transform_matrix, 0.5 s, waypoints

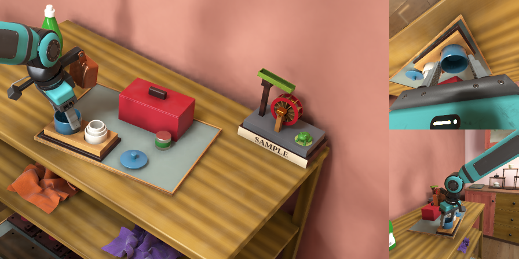R 691 41 66, 29 -8 -95, 28 96 0, 64. Camera -206 -829 1032, 68 39 -62, 56 -83 9
matrix: -0.918 0.275 0.286 0.691 0.263 0.961 -0.081 0.041 -0.297 0.001 -0.955 0.066; gripper: 0.064

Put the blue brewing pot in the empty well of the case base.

matrix: -0.918 0.275 0.286 0.690 0.263 0.961 -0.080 0.040 -0.297 0.002 -0.955 0.066; gripper: 0.079
